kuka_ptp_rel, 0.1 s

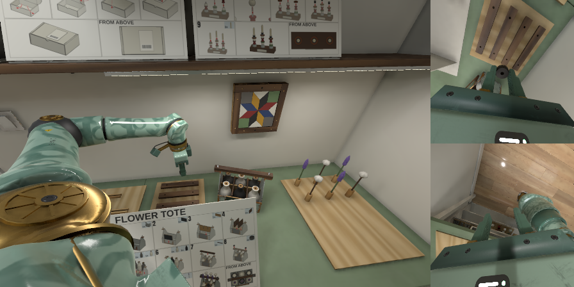R joints 70 96 -75 123 -124 97 -87, 312 -454 1041, 1 -3 -100, -100 8 -1, 48. L joints 68 87 -76 109 -123 94 -35, 363 474 1012, 1 0 -100, 47 88 0, 26. Torso joints 408. Base. Head 42 34. Camera 109 59 1464, 62 56 -56, 67 -74 0

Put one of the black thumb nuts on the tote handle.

R: PTP_REL {A1 -0.18, A2 -0.13, A3 -0.26, A4 -0.14, A5 -0.05, A6 -0.40, A7 0.19}
R: GRIP(48.8)
L: PTP_REL {A1 4.32, A2 -4.08, A3 -2.64, A4 -2.96, A5 -1.17, A6 2.86, A7 -1.29}
L: GRIP(15.9)
SET_torso({t1 2.0})
